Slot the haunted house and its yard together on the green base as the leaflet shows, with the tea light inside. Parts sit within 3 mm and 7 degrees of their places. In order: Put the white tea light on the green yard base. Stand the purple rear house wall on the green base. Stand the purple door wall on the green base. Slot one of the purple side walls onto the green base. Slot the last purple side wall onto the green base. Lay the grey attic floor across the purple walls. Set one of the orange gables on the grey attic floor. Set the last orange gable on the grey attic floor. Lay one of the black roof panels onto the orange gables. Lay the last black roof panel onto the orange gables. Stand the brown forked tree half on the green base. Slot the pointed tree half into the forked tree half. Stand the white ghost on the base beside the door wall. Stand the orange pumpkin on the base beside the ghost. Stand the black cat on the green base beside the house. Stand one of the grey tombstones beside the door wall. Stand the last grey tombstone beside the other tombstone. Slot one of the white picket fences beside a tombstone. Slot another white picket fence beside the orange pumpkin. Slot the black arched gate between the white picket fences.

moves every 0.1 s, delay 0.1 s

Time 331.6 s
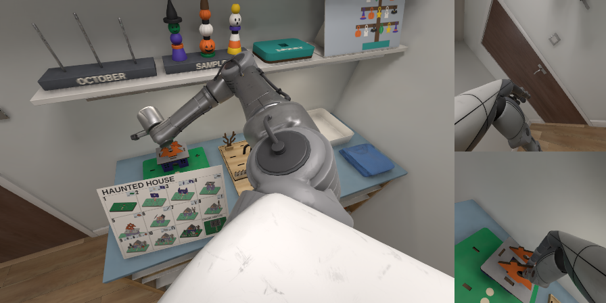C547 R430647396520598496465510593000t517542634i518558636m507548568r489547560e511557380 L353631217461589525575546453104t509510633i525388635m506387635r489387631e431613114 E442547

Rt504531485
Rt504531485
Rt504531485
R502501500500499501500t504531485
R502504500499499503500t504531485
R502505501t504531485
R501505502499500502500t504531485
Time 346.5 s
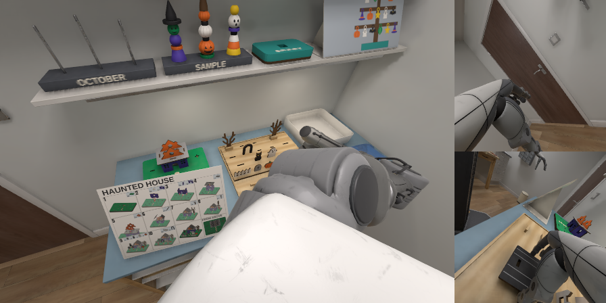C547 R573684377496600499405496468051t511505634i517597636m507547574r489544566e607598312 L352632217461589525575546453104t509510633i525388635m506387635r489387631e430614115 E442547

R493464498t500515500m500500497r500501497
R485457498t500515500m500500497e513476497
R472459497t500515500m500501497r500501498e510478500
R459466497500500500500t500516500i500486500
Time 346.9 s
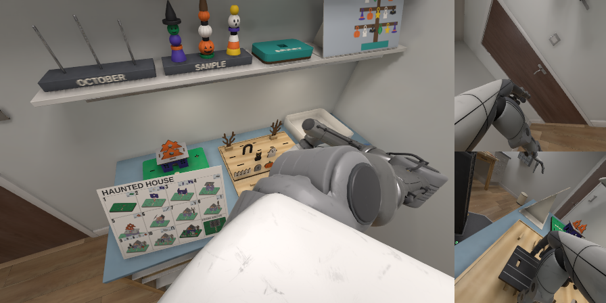C547 R569670377497600499405496468052t511504634i517597636m507547570r489545562e611590310 L352632217460589525575547453104t509510633i525388635m506387635r489387631e430614115 E442547

R451477497501500498500t500516500r500501499
R446486497501500497500t500516500m500501499
R444492496502499496500t501515500
R443495496502500495500t501515500
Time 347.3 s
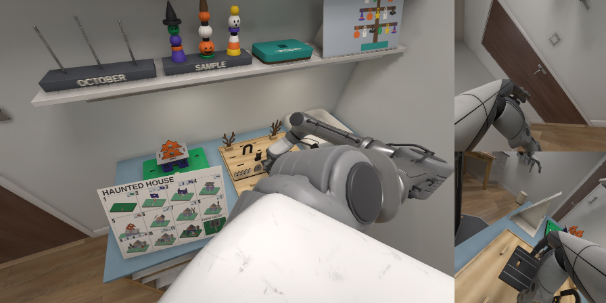C547 R550660376500600500405500468052t511504634i516597636m507548568r489546561e612587314 L352632217461589525575546453104t509510633i525388635m506387635r489387631e430614115 E442547

R442496496502500495500t501515500
R443495496503500495500t501515500
R443495496503500495500t500515500
R443495496503500494500t500515500
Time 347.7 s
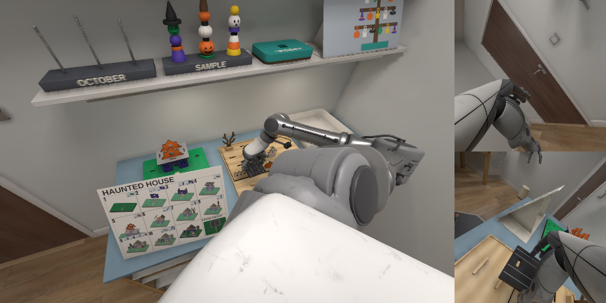C547 R526658375509600503406510468052t511504634i516597636m507549568r489546561e605589326 L352632217461589524575546453104t509510633i525388635m506387635r489387631e430614115 E442547

R444496496503500494500t500515500
R443496496503500494500t500515500
R443495496503500494500t500515500
R444495496503499493500t500515500e451518533
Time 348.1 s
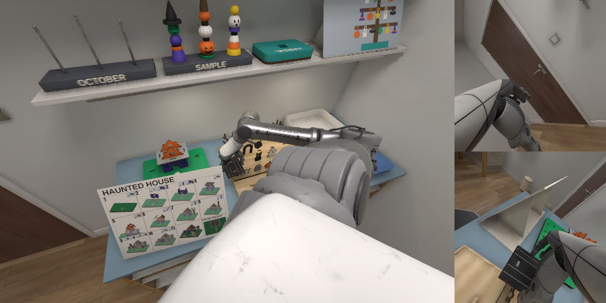C547 R502657373519598507407520468052t511504634i516597636m507549568r489546561e591593342 L352632217461589524575546453104t509510633i525388635m506387635r489387631e430614115 E442547

R444495496503500493500t500515500e446520530
R443495496503500493500t500515500e441519527
R444495496503500493500t500515500e437517524
R444495495503500493500t500515500e434515520
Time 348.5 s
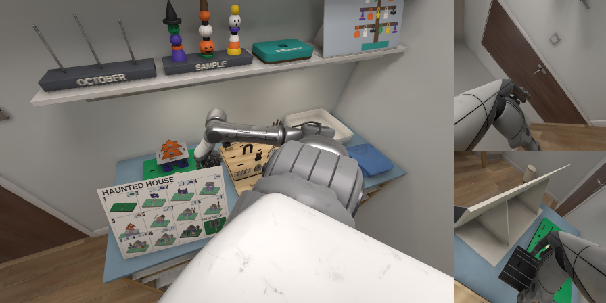C547 R478655372531595511411533469053t511504634i516597636m507549568r489546561e568600355 L352632217461589524575546453104t509510633i525388635m506387635r489387631e431614115 E442547

R443495495504500492500t500515500e431513516
R443495496504500492500t500515500e429510512
R444496496503499493500t500515500e429507507
R444496497503499493500t500515500
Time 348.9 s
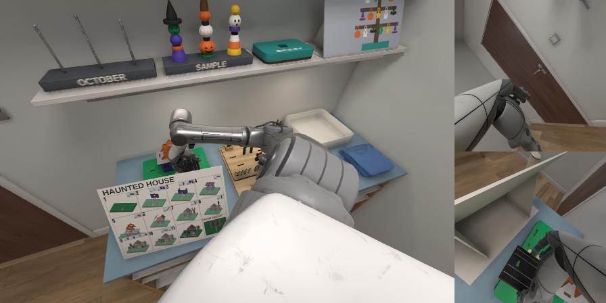C547 R454654371543589515416545471052t511504634i516597636m507549568r489546561e539606362 L353632217461589524575546453104t509510633i525388635m506387635r489387631e431614115 E442547

R444495500503500493500t500515500
R445495505503500494500t500515500
R450495516503499494500t500515500
R458495528503499494500t500515500
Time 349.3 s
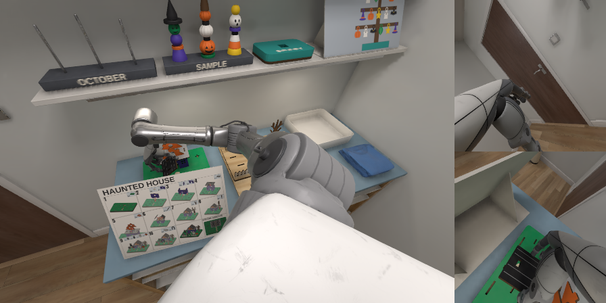C547 R430652372553583518422556473052t511504634i516597636m507549568r489546561e509605363 L353632217461589524575546453104t509510633i525388635m506387635r489387631e431614115 E442547

R471496540503500495500t500515500
R485497546503500497500t500515500
R497500543502499498500t500515500
R503502533501499499500t500515500
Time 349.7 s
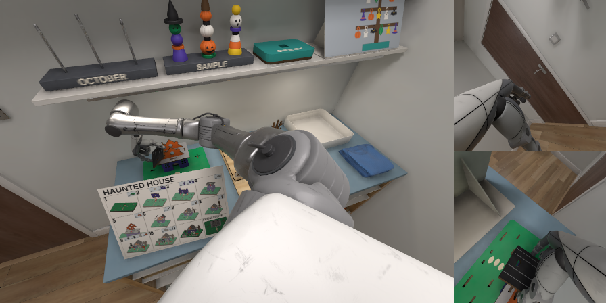C547 R417650388560577521427564475052t511504634i516597636m507549568r489546561e488595362 L353632217461589525575546453104t509510633i525388635m506387635r489387631e432613115 E442547

R505503519t500515500
R505503508t500515500
R505503502t500515500
Rt500515500
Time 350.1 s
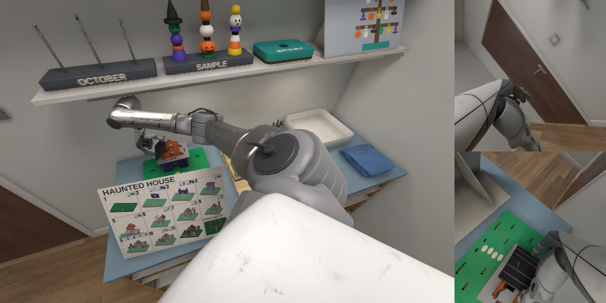C547 R418651397561576522428565474052t511504634i516597636m507549568r489546561e484592362 L353632217461589525575546453104t509510633i525388635m506387635r489387631e432613114 E442547

R503500500t500515500
R502500500t499515500
Rt499515500
Rt499515500
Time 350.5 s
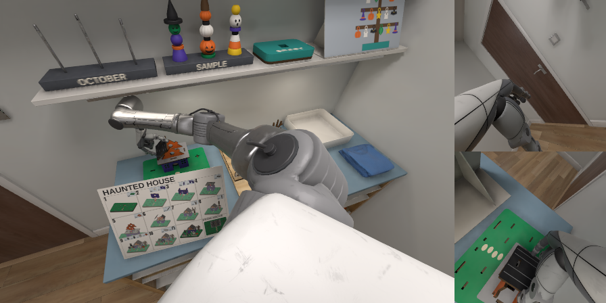C547 R418652397561576522428565474053t511504634i516597636m507549568r489546561e485592362 L353632217461589525575546453104t509510633i525388635m506387635r489387631e432613114 E442547

Rt499515500
Rt499515500
Rt499515500
Rt499515500
Rt499515500
Rt499515500
R502499500t499515500
R503499500t499515500
Rt499515500
Rt499515500
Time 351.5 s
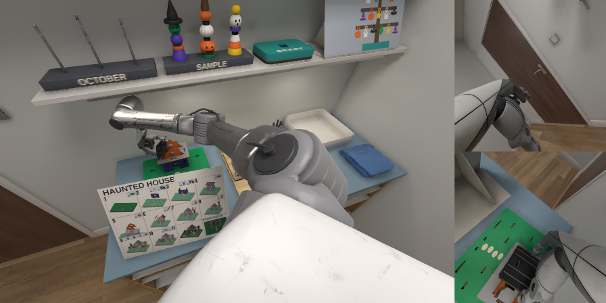C547 R419652397561576522428565474053t511504634i516597636m507549568r489546561e485593362 L353632217461589525575546453104t509510633i525388635m506387635r489387631e432613114 E442547

Rt499515500
Rt499515500
Rt499515500
R503500500500501500500t499515500
R503501500t499515500
R503501500t499515500i501486501
R502500500t499515500
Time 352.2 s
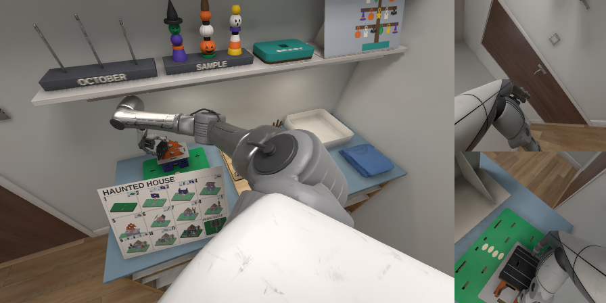C547 R419652397561576521428565475053t511504634i516597636m507549568r489546561e486593362 L353632217461589525575546453104t509510633i525388635m506387635r489387631e432613114 E442547

R502500500t499515500
R503500500t499515500
R503500500t499515500
Rt499515500i501485500
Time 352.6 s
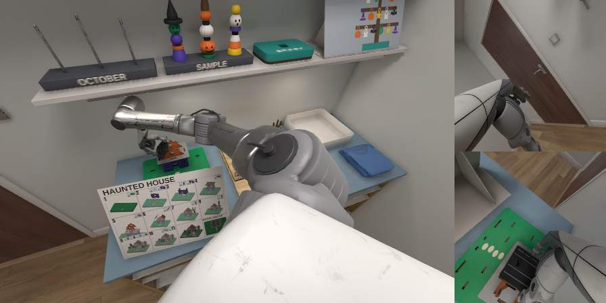C547 R420653397561576521428565475052t511505634i517598636m507549568r489546561e486593362 L353632217461589525575546453104t509510633i525388635m506387635r489387631e432613114 E442547

Rt499515500
Rt499515500
Rt499515500i500486500
Rt499515500
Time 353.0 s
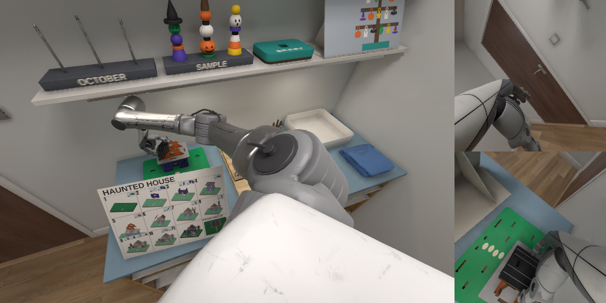C547 R420653398561576521428565475052t511505634i517597636m507549568r489546561e486593362 L353632217461589525575546453104t509510633i525388635m506387635r489387631e432613114 E442547

Rt499515500
Rt499515500
R502500499t499515500
Rt499515500
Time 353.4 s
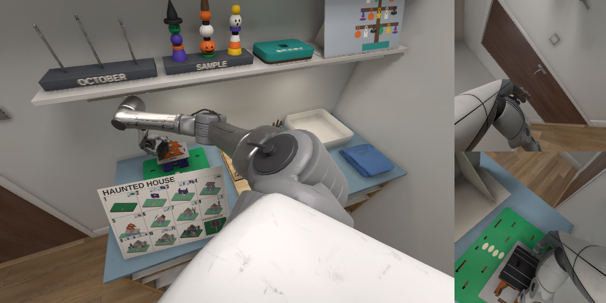C547 R420653398561576521428565475052t511505634i517597636m507549568r489546561e486593362 L353632217461589525575546453104t509510633i525388635m506387635r489387631e432613114 E442547

R502500500t499515500
R503501501t499515500
Rt499515500
R503500500t499515500
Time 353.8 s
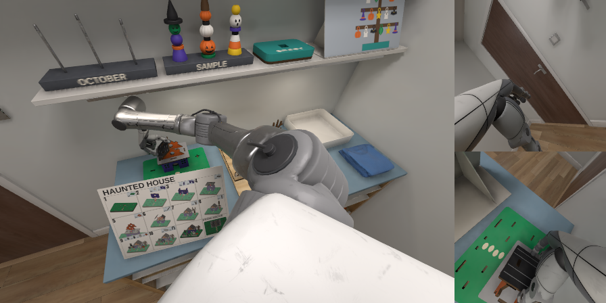C547 R420654398561576521428565475052t511505634i517598636m507549568r489546561e486593362 L353632217461589525575546453104t509510633i525388635m506387635r489387631e432613114 E442547

Rt499515500
Rt499515500
Rt499514500
Rt499514500
Rt499514500
Rt499507500i500492500
R501500499t500501500i500500501
Rt500499500i500501500
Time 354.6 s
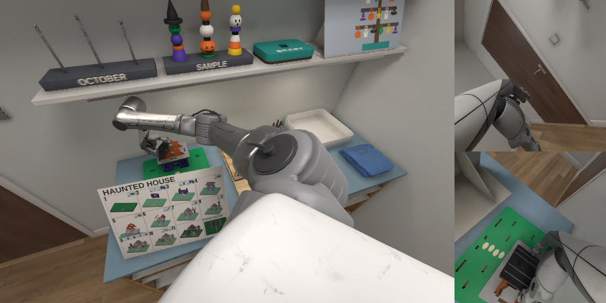C547 R420654398561576521428565475052t511505634i517598636m507549568r489546561e487593362 L353632217461589525575546453104t509510633i525388635m506387635r489387631e432613114 E442547

hold
R500498499t500499500i500501500
R499497499t500499500i500501500
R499497499t499495500i500505500m500500501r500500501
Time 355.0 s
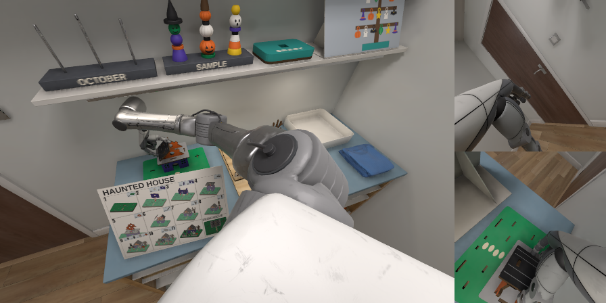C547 R420654398561576521428565475055t511503634i516600636m507549568r489546561e486594362 L353632217461589525575546453104t509510633i525388635m506387635r489387631e432613114 E442547

R499497499t499493500i500506500m500499506r500498505
R497494498t499494500r500497507
R492488496m500500506r500498507
R493486491m500500506r500500505
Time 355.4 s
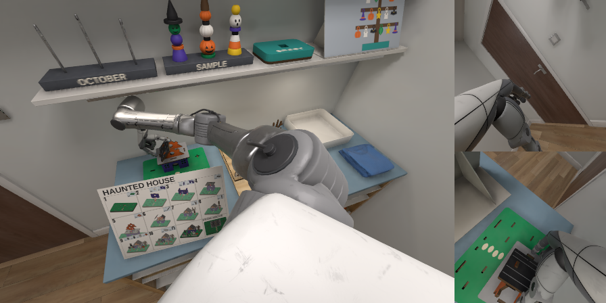C547 R419652397561576521428565475064t510497634i516606636m507548572r489544565e485593362 L353632217461589525575546453104t509510633i525388635m506387635r489387631e432613114 E442547

R500491484500500501500m500499506r500500503
R510497476500500502500r500500502
R517500469499500503500
R521501464498500505500r500500501
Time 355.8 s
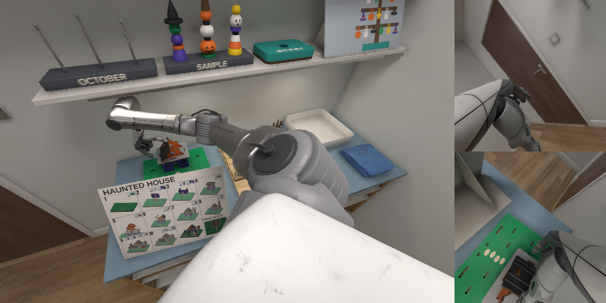C547 R419649391560577522427564475065t510496634i516607636m507547579r489543570e489594363 L353632217461589525575546453104t509510633i525388635m506387635r489387631e432613114 E442547

R523502461496500508500m500500501
R522503463496501509500
R519503468496501509500
R514502478496500506500
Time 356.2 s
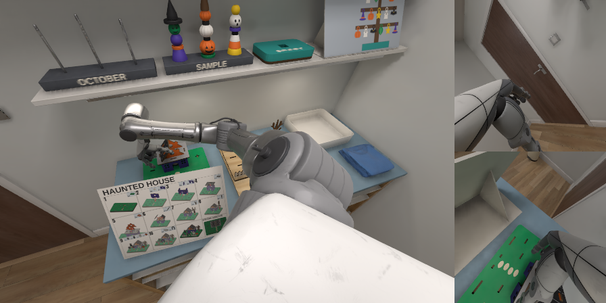C547 R426650375551584519421554473065t510496634i516607636m507547580r489543571e505603363 L353632217461589525575546453104t509510633i525388635m506387635r489387631e431613114 E442547

R507501490
hold
R500500500
hold
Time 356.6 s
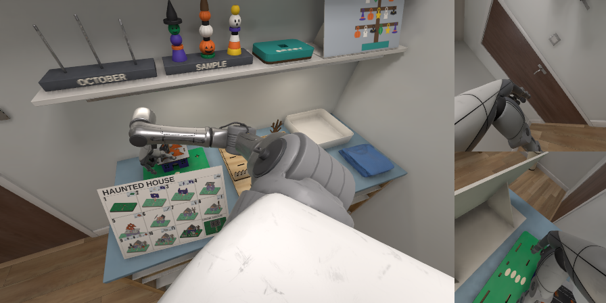C547 R429651369546587517418549471065t510496634i516607636m507547580r489543571e511606362 L353632217461589525575546453104t509510633i525388635m506387635r489387631e431614115 E442547

hold
B500499500
B495493500
B486482500
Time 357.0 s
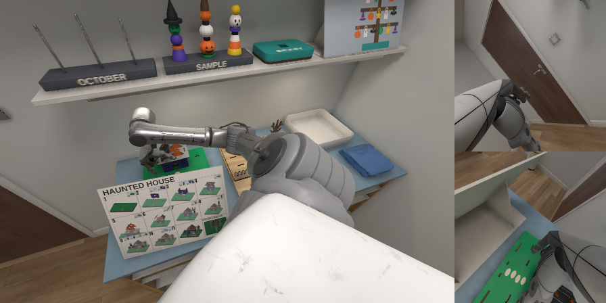C547 R429651369546587516418549471065t510496634i516607636m507547580r489543571e511606362 L353632217461589525575546453104t509510633i525388635m506387635r489387631e431613115 E442547

B476470500
B469462499
B467458499
B468459499
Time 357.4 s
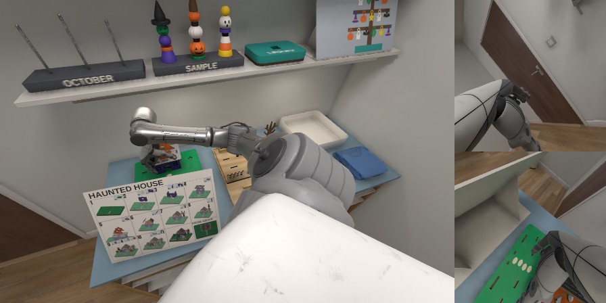C547 R431651370547587516418550471065t510496634i516607636m507547580r489543571e514606363 L354632217461589525575546453104t509510633i525388635m506387635r489387631e433613115 E442547

B473465499
B480475500
B490487500
R497498497501500500500
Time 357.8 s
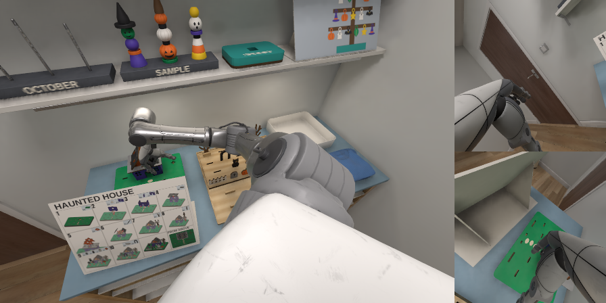C547 R428651369546587516418549471065t510496634i516607636m507547580r489543571e509606361 L352631216460588524575547453104t509510633i525388635m506387635r489387631e429614114 E442547

hold
R500499498
hold
hold
